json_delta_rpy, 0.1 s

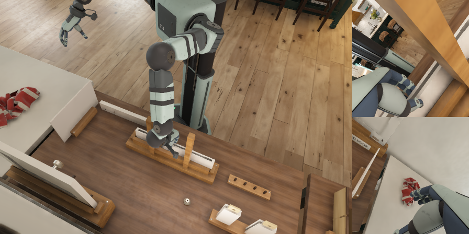R 492 -217 348, 0 0 -100, 100 0 0, 81, tips 13 -10 103, 18 89 104, 3 90 105, -11 90 102. L 355 385 128, -1 3 -100, 91 41 0, 13, tips 12 -25 104, 17 -52 106, 4 -51 105, -11 -49 103. Base. Camera 647 765 1007, -36 -46 -81, -82 58 4

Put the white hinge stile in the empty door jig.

{"left": {"position": {"x": 0.1, "y": -0.7, "z": -5.7}, "grip": 0.00}}
